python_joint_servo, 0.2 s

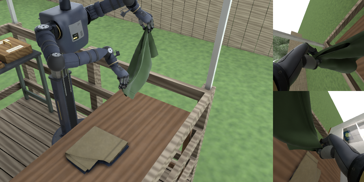R joints 87 39 -97 110 46 -80 70, 560 -149 345, 1 -21 -98, 100 7 0, 0, tips 19 53 119, 23 64 127, 4 48 123, -12 49 122, -27 51 109. L joints 116 34 -91 102 72 -96 52, 560 163 589, 2 34 -94, -100 7 0, 0, tips 17 -44 122, 21 -59 126, 4 -56 124, -13 -52 122, -28 -54 109. Torso joints 877. Base. Camera 1229 -1211 1224, -38 71 -59, 88 48 2
right.servo_j([1.514, 0.680, -1.685, 1.925, 0.797, -1.399, 1.219])
right.gripper.move(0.000)
right.move_thumb(0.019, 0.053, 0.119)
right.move_index(0.023, 0.064, 0.127)
right.move_middle(0.004, 0.048, 0.123)
right.move_ring(-0.012, 0.049, 0.122)
right.move_little(-0.027, 0.051, 0.109)
left.servo_j([2.020, 0.602, -1.582, 1.773, 1.258, -1.684, 0.912])
left.gripper.move(0.000)
left.move_thumb(0.017, -0.044, 0.122)
left.move_index(0.021, -0.059, 0.126)
left.move_middle(0.004, -0.056, 0.124)
left.move_ring(-0.013, -0.052, 0.122)
left.move_little(-0.028, -0.054, 0.109)
torso.move(0.877)
base.move(0.000, 0.000, 0.000)

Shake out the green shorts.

right.servo_j([1.515, 0.680, -1.685, 1.926, 0.797, -1.400, 1.220])
right.move_thumb(0.021, 0.079, 0.102)
right.move_index(0.019, 0.032, 0.114)
right.move_middle(0.005, 0.043, 0.120)
right.move_ring(-0.012, 0.050, 0.122)
right.move_little(-0.027, 0.052, 0.109)
left.servo_j([2.021, 0.601, -1.581, 1.773, 1.259, -1.685, 0.912])
left.move_thumb(0.021, -0.078, 0.100)
left.move_index(0.019, -0.033, 0.114)
left.move_middle(0.005, -0.046, 0.119)
